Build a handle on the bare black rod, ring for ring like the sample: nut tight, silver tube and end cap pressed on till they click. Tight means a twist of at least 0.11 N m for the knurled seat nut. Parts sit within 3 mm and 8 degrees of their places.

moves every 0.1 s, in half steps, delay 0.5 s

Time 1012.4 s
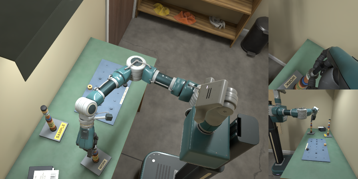C559 R479779340524597495477500403012t517528606i517565608m506544564r490541557l479541552e523742427

R503500500500558500500e522468536
R503500500500546500500
R501500498500524500500
hold
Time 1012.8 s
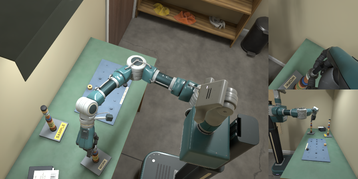C559 R478779340524597493471500404012t517528606i517565608m506545563r490542556l478542551e524742428

hold
R501500498502524501500
R503500500502546501500
R504500498500558503500t501510496i502488494r500501500
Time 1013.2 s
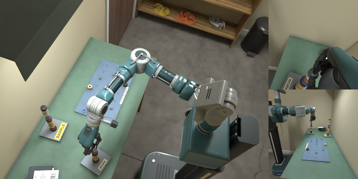C559 R478779340520597486440500420012t517528606i517565608m506545563r490542556l478542551e527737435

R501500498499554502500t502511495i503487493e507464504
R501500498500536500500t501510496i502488494
Rt502511495i502487493
Ri502486493
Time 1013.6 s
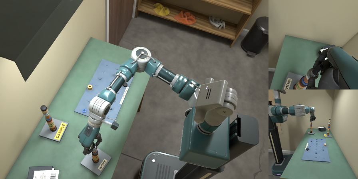C559 R478779340517597483427501431012t517528606i517565608m506545563r490542556l478542551e529733436

hold
R501500498500504500500
R503500497500524500500
R504500498500544500500
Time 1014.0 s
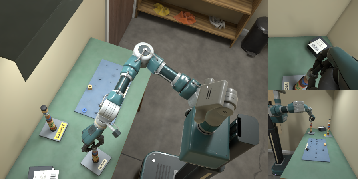C559 R478779340512597479412500452012t516528606i518565608m506545563r490543556l478542551e530728436

R503500497502556501500
R503498497502554501500
R503498497499536502500e491486480
hold
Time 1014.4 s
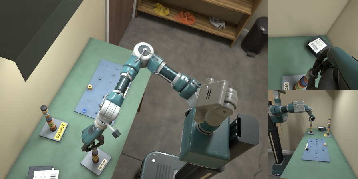C559 R478779340511597479411500455012t517528606i518565608m506545563r490543556l478542551e530728436

hold
hold
R503500497503524500500
R503500497502548501500
